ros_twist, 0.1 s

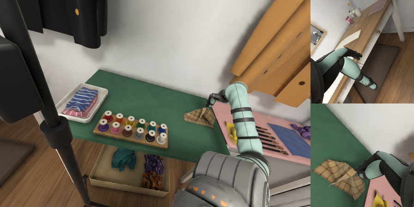R 187 -745 117, -2 3 -100, 48 -88 -4, 0, tips 11 31 105, 18 37 104, 4 39 105. L 666 220 168, 0 0 -100, -99 -16 0, 81, tips 13 10 103, 18 -89 104, 3 -89 105. Base. Head -55 30. Camera 211 -76 499, 31 -71 -63, -78 -57 26

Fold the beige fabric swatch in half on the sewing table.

right_twist: {linear: {x: 0.000, y: 0.000, z: 0.000}, angular: {x: 0.00, y: 0.00, z: 0.00}}
right_gripper: {position: 0.000}
right_thumb: {thumb_x: 0.000, thumb_y: 0.000, thumb_z: 0.000}
right_index: {index_x: 0.000, index_y: 0.000, index_z: 0.000}
right_middle: {middle_x: 0.000, middle_y: 0.000, middle_z: 0.000}
left_twist: {linear: {x: 0.000, y: 0.000, z: 0.000}, angular: {x: 0.00, y: 0.00, z: 0.00}}
left_gripper: {position: 0.081}
left_thumb: {thumb_x: 0.000, thumb_y: 0.000, thumb_z: 0.000}
left_index: {index_x: 0.000, index_y: 0.000, index_z: 0.000}
left_middle: {middle_x: 0.000, middle_y: 0.000, middle_z: 0.000}
cmd_vel: {linear: {x: 0.000, y: 0.000}, angular: {z: 0.00}}
head: {pan: 0.00, tilt: 0.00}
